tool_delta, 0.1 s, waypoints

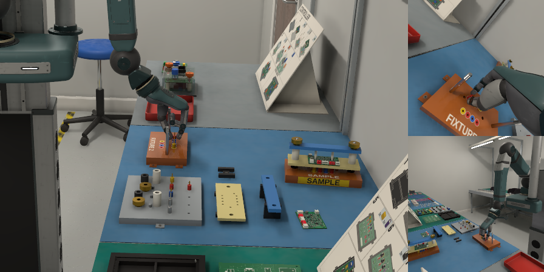R -52 638 1655, 6 100 0, 100 -6 2, 0, tips 15 36 124, 17 58 126, 6 45 63. Base. Camera 679, 1 36 93, 100 -4 0

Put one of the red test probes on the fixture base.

R500500493500500500509t500493500i499506500m500500502 B500500500
